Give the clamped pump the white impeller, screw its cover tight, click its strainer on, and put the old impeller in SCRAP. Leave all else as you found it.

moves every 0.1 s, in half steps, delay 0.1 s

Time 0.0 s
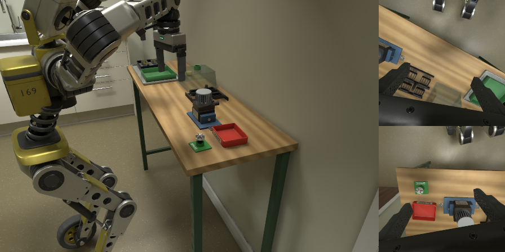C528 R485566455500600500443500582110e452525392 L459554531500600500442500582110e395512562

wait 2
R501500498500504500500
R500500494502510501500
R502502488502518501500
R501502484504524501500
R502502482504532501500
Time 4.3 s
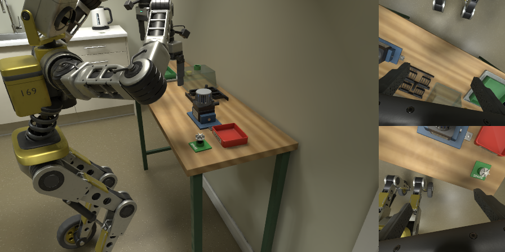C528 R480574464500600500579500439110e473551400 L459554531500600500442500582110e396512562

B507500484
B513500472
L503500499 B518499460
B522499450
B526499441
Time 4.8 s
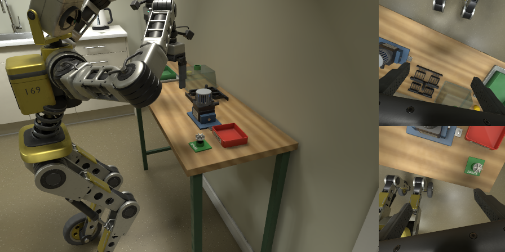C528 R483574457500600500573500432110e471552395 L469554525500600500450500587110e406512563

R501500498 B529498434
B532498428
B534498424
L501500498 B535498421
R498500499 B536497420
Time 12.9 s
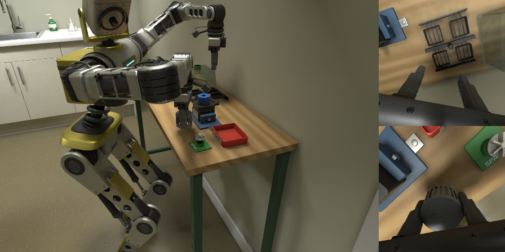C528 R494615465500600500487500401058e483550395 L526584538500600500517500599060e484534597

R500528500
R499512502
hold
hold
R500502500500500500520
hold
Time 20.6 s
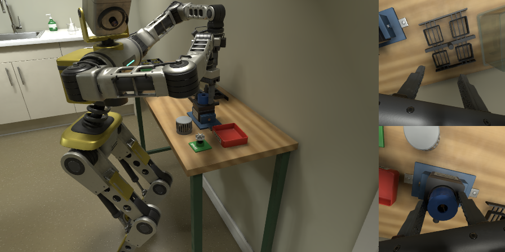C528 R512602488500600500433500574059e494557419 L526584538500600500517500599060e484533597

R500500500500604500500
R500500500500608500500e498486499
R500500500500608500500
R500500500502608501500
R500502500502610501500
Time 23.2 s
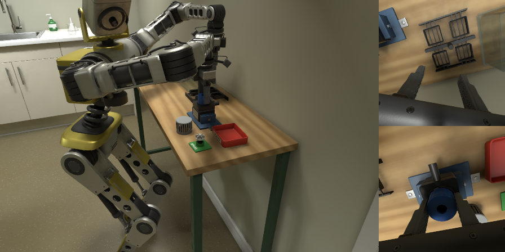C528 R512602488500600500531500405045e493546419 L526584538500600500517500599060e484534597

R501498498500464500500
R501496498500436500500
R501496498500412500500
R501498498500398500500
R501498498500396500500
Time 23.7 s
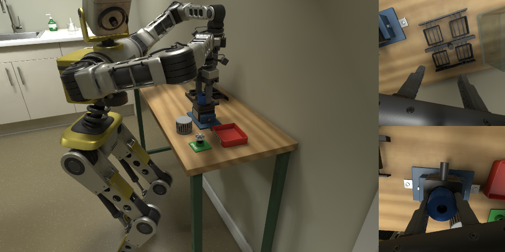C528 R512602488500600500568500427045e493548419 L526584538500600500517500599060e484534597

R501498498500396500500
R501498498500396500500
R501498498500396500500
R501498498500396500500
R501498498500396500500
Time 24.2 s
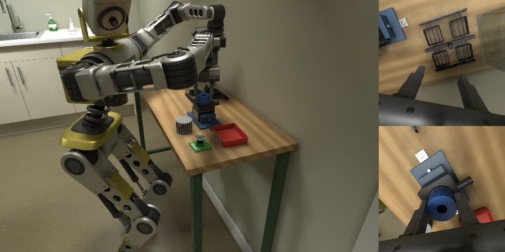C528 R512602488500600500599500512045e494551419 L526584538500600500517500599060e484534597

R501498498500396500500
R501498498500396500500
R503498499500396500500
R503498499500396500500
R503498499500396500500
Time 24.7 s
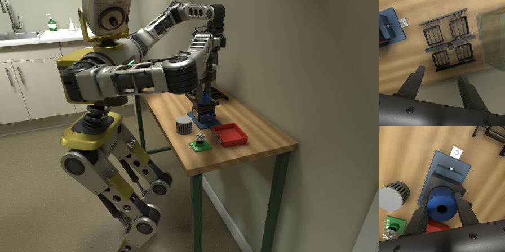C528 R512602488500600500549500587045e494554419 L526584538500600500517500599060e484534597

R503498499500396500500
R503498499500398500500e500500500
R503500499500398500500
R503500499500400500500
R503500499500414500500
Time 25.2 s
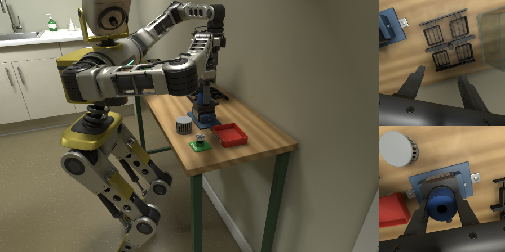C528 R512602488500600500459500591045e494555419 L526584538500600500517500599060e484533597

R503500499500436500500
R503500499500464500500
R502500501500486500500
L500500500
hold
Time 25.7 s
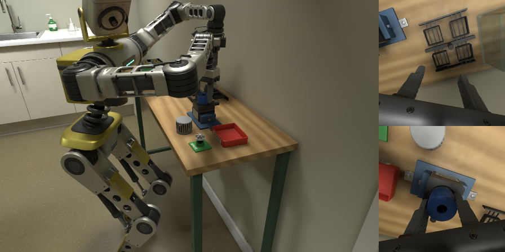C528 R512602488500600500421500562045e494556419 L526584538500600500517500599060e484533597

R503500499500500500514
hold
hold
hold
R499500502500506500500
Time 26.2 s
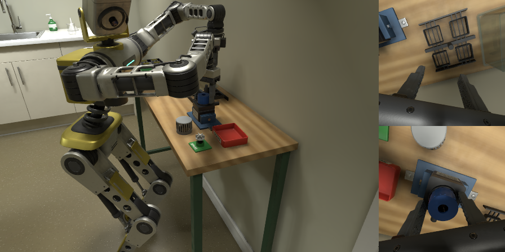C528 R512602488500600500421500562059e494556419 L526584538500600500517500599060e484533597

R499500502500534500500
R500500500500568500500
R500500500500592500500
R500500500500604500500
R500500500500608500500
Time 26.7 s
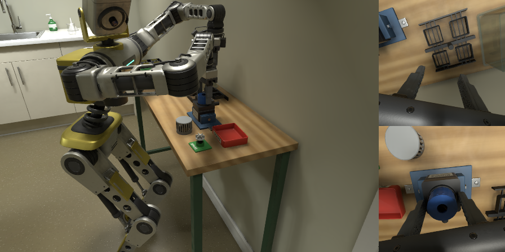C528 R512602488500600500463500593059e494556419 L526584538500600500517500599060e484533597

R500500500500610500500
R500500500500610500500
R500500500500608500500
R500500500500608500500
R500500500500610500500e497484497
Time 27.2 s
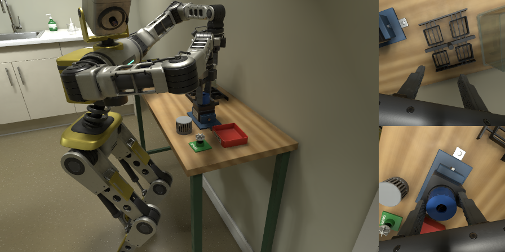C528 R512602488500600500558500582059e494554419 L526584538500600500517500599060e484533597

R500500500500610500500
R500498500501608498500
R500500500500608500500
R500500500500608500500
R500500500500610500500
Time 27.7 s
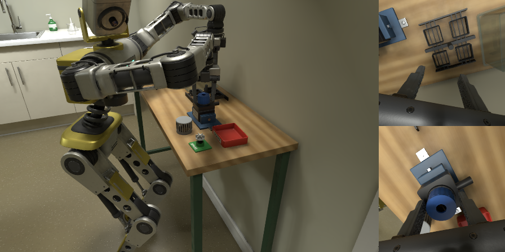C528 R512602488500600500600500496059e494550419 L526584538500600500517500599060e484534597

R498500499500610500500
R500500500500608500500
R500500500500604500500
R500500500500590500500
R500500500500568500500
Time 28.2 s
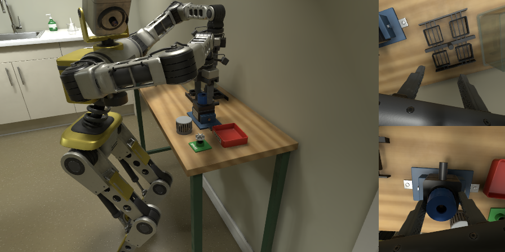C528 R512602488500600500553500415059e493548419 L526584538500600500517500599060e484534597

R500500500500538500500
hold
hold
R500500500500498500460
R500500500500500500460
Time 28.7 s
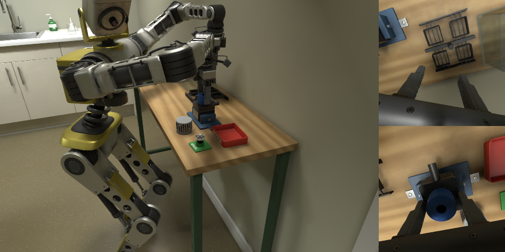C528 R512602488500600500531500405059e493547419 L526584538500600500517500599060e484534597

R500500500500500500460
R501500498500500500490
R501498498500496500490
R501496498500484500490
R501492498500464500500
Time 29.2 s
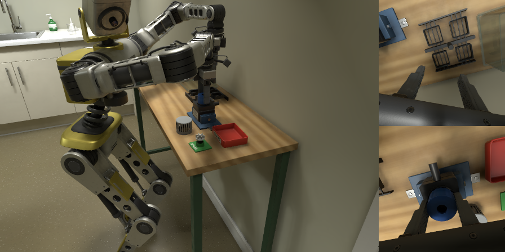C528 R512602488500600500533500406045e493547419 L526584538500600500517500599060e484534597

R501490498500436500500
R501490498500412500500
R501490498501400498500
R501490498501396498500
R501492498500396500500
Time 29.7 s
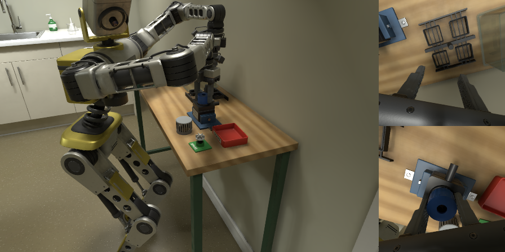C528 R512602488500600500586500448045e493549418 L526584538500600500517500599060e484534597

R501492498500396500500
R501492498501396498500
R501492498501396498500
R501492498500396500500
R501492498500396500500
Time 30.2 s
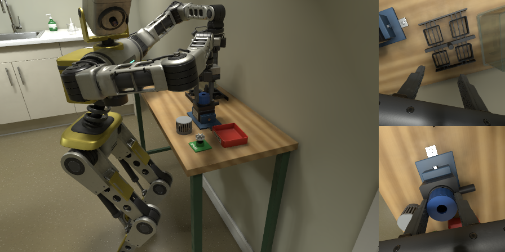C528 R512601488500600500592500539045e494552419 L526584538500600500517500599060e484533597

R501492498500396500500
R501492498500396500500e499496497
R503492499500398500500e499496497
R503492499500398500500
R503492499502396501500
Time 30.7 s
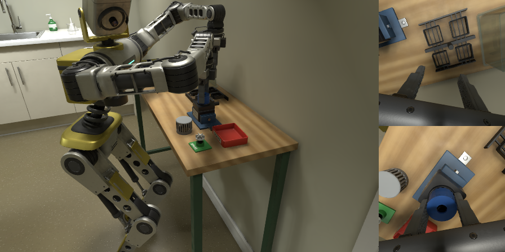C528 R512601488500600500523500597045e494553419 L526584538500600500517500599060e484534597

R503492499500396500500
R503492499500398500500
R503492499500400500500
R503494499500416500500
R503494499500436500500
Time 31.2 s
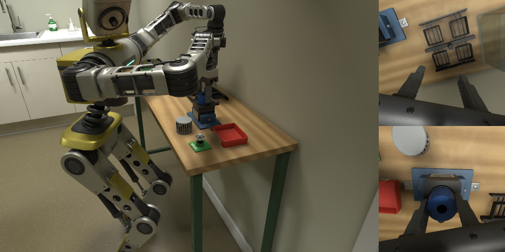C528 R512601488500600500436500577045e494556419 L526584538500600500517500599060e484534597

R500496500500464500500
hold
R500500500
hold
R500496500
R500482500
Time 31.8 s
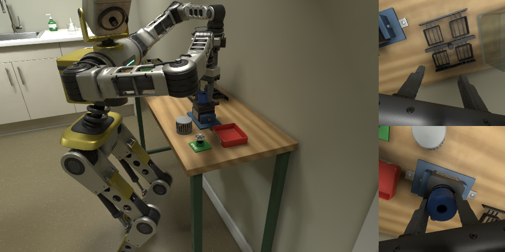C528 R512601488500600500421500561045e494556419 L526584538500600500517500599060e484534597

R503464499
R510442495500504500500
R524434491500510500500
R554470482500522500500
R581516472500534500500
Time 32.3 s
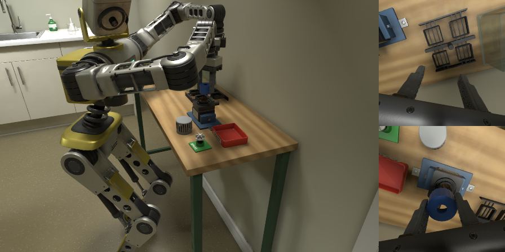C528 R515590487500600500423500564045e494550420 L526584538500600500517500599060e484534597

R594546463500538500500
R596554464500538500500
R595558466500540500500
R591562466499538497500
R569568474499528497500
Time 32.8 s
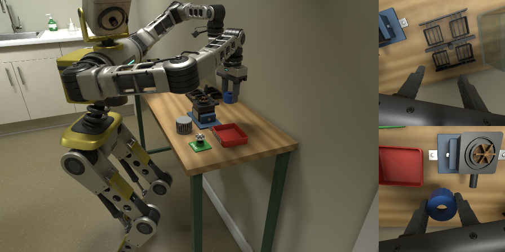C528 R538599479499600500449499586045e495555422 L526584538500600500517500599060e484534597

R545574483501518498500
R521572492
R507562498
R499544502
R500528500
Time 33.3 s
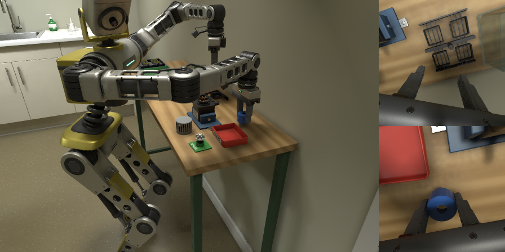C528 R549617474500600500462500592045e496564425 L526584538500600500517500599060e484534597

R500512500
R500504500
hold
hold
R500502500500502500519
hold
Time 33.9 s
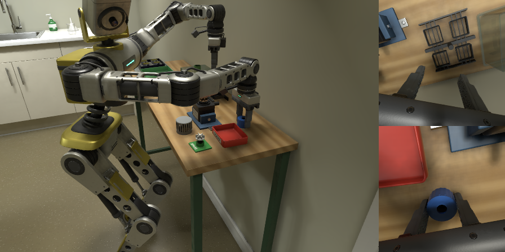C528 R549621474500600500462500592045e496566425 L526584538500600500517500599060e484534597

R500502500500500500500
hold
R500492500
R500478500
R498456499
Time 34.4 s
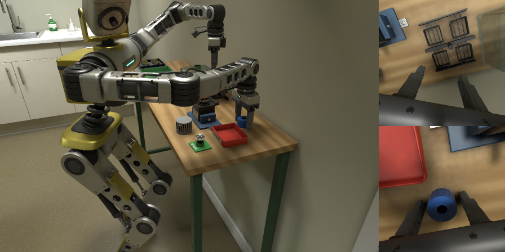C528 R549620474500600500462500593064e496566425 L526584538500600500517500599060e484534597

R496436499
R482434486500502500497 L498502493
R459450466500506500500 L493504477
R439472447499508502500 L486506451500500500497
R428486437499508502497 L480508426e526474458
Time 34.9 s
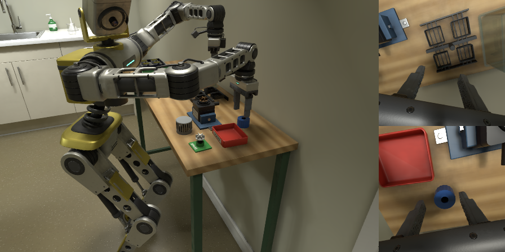C528 R544607471501600500464500593061e495559419 L525584536500600500517500599060e485533596

R422494435500508500494 L475512410500500500495e533468443
R419496432502510501500 L472514398e537470432
R419496432501510503497 L471514394e540474423
R419496432499510502500 L471514394e537476417
R422496437499510502497 L472512398498500499495e532480416
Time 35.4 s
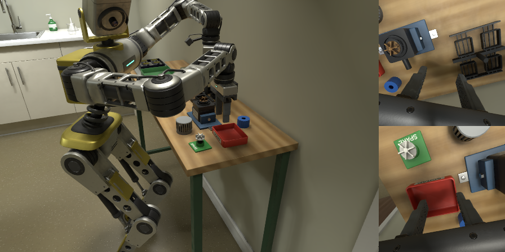C528 R524604454501600500472500596052e484559394 L519588512500600501516499599053e494526579

R429498441499508502500 L475512403e525486416
R442498452499506502500 L478510419e519490428
R459498466499504502500 L484508444e512494449
R476498482499504502500 L491504470
L498502487
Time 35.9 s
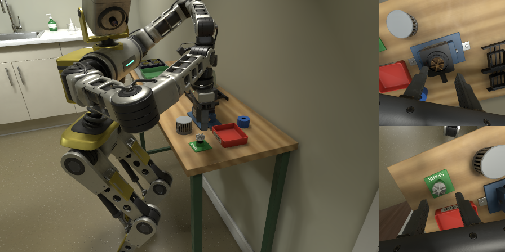C528 R508603440501600500478500598049e471559379 L512590490500600501516499599048e500522559

R498500499
hold
hold
R500504500500512500500 L499512502500502500500
R503510499500526500500 L499526504
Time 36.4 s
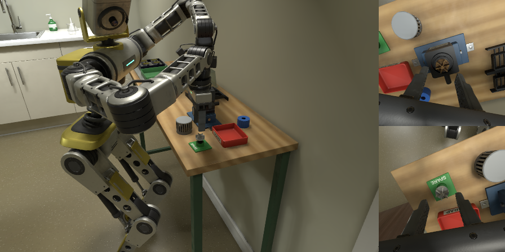C528 R506603439500600500480500598049e470559378 L512591488500600500516500599048e501522558

R503516499500542500500 L499536502500502500500
R502522501500548500500 L500538500
R500530500500534500500 L500532500
R500536500500516500500 L499524502
R500532500 L500512500
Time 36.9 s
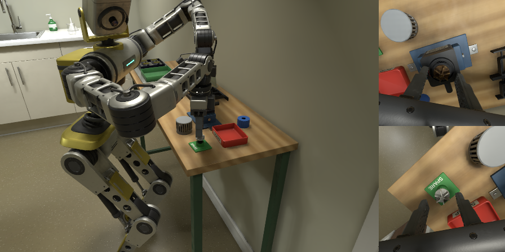C528 R507609439500600500512500599049e470561378 L512599488500600500518500598048e503525557

R500524500502500501494 L500504500500500500494
R500512500500500500500
R500504500500500500494 L500500500500500500494
hold
R500500500500500500494 L500500500500500500494
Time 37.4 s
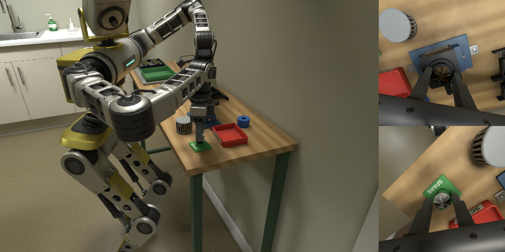C528 R507613439500600500513500599036e470564378 L512601488500600500518500598036e504526557

hold
R500500500500500500494 L500500500500500500494
hold
R500500500500500500494 L500500500500500500494
hold
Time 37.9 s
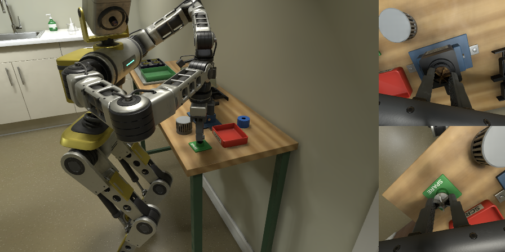C528 R507613439500600500513500599026e470564378 L512601488500600500518500598026e504526557

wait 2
L500482500
R500498500 L500462500
R500484500 L502436507e479474512
R501466503 L505424518e476472524
R503446518 L514440549e476484549
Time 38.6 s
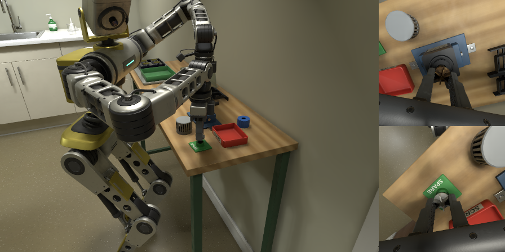C528 R507612439500600500513500599026e470563378 L512593489500600500518500598026e501523559

R504438539 L523468579e477504572
R508444568e545464548 L528494602e475520589
R510456592e558464567 L530506609e472528592
R511464602 L531512611e469534589
R510466604 L531514611e465538581
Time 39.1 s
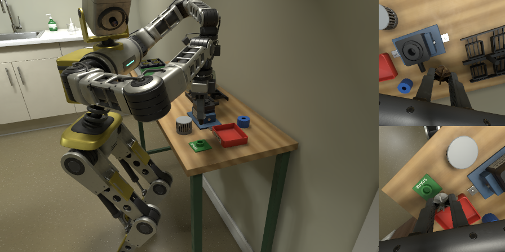C528 R508598452500600500513500599026e479555388 L518585509500600499518500598026e495525578

R510464604 L531514607e464538572
R511464602 L527510597e466534560
R511468596 L521508572e474526542
R508474587 L514506547e481516525
R506494559 L507502523
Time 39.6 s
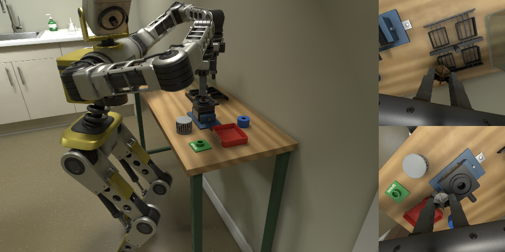C528 R511589480499600500513501599026e491548412 L525588535500600499518501598026e486534596

R503512530
R501516509
hold
hold
hold
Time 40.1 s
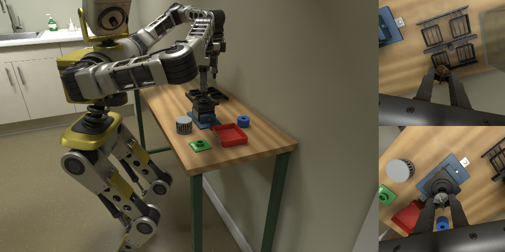C528 R512590488500600500513500599026e493547420 L526589538500600500518500598026e484535597

R502510501
R502522501
R500528500
R500528500501500498500
R500530500
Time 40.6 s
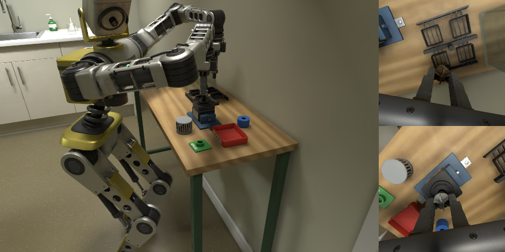C528 R512594488500600500513500599026e493549419 L526589538500600500518500598026e484535597

R500530500
R502526501
R500520500
hold
R500504500
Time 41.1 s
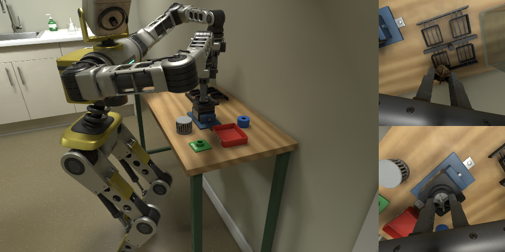C528 R512601488500600500513500599026e494553419 L526589538500600500518500598026e484535597

hold
hold
R500502500500500500518
hold
hold
R500500500 L500500500
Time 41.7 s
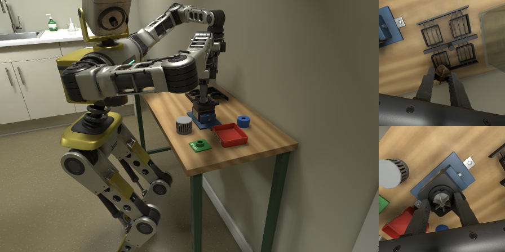C528 R512601488501600500513500599044e494553418 L526589538500600500518500598026e484535597

R500490500
R500474500
R509456497500496500503
R524440491500490500500
R548458482500482500509
R574502473500474500500
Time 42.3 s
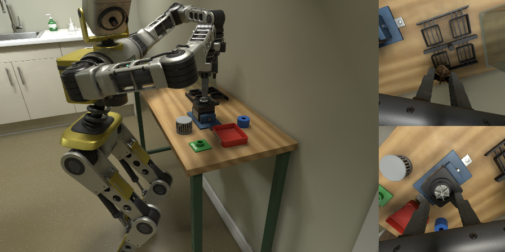C528 R514593487500600500510500599047e493549419 L526589538500600500518500598026e484535597

R591540466500468500507
R596554464500464500500
R593554465498466499506
R588552468499468497500
R574544473501472498503
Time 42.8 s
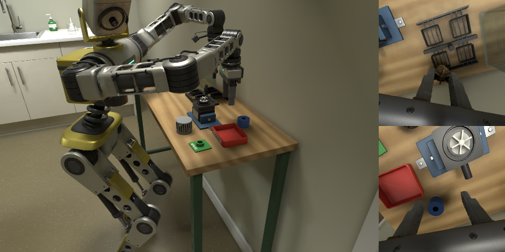C528 R537600479499600500482500598067e495555421 L526589538500600500518500598026e484535597

R553532479501480498500
R531518489501488498500
R512506495
hold
R502500501
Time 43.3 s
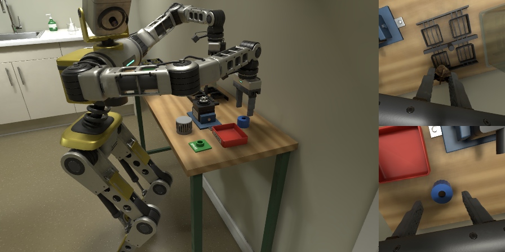C528 R549607474500600501466499594070e496558426 L526589538500600500518500598026e484535597

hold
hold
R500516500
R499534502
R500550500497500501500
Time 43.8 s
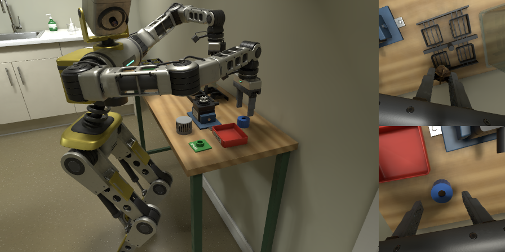C528 R549608474500600501467500594070e496559426 L526589538500600500518500598026e484535597

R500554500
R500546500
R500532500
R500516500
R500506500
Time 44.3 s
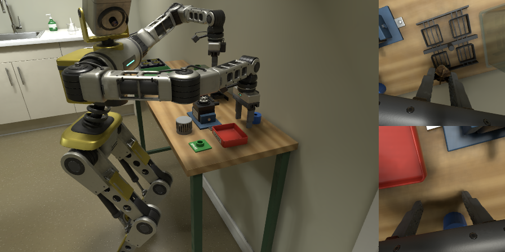C528 R549620475500600500467500594070e496565426 L526589538500600500518500598026e484535597

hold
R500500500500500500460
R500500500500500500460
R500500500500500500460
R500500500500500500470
